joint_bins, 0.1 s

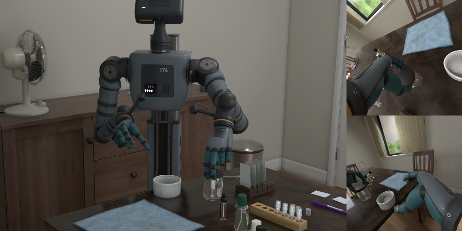R joints -6 12 -28 137 -15 -52 73, 428 -17 129, 54 64 -55, 84 -43 33, 82, tips 15 -2 124, 23 95 126, 6 95 125, -10 40 66, -21 39 60. L joints 47 28 -16 81 35 -84 2, 580 240 100, 0 0 -100, -99 17 0, 50, tips 15 -14 124, 24 -79 125, 6 -79 125, -10 -41 57, -21 -41 52. Torso joints 646. Camera 2169 300 641, -97 -11 -23, -12 99 1

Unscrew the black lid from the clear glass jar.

128 128 128 128 128 128 128 217 128 128 128 128 128 128 128 128 128 128 128 128 128 128 128 133 129 130 128 141 123 114 93 128 128 128 128 128 128 128 128 128 128 128 128 128 128 128 128
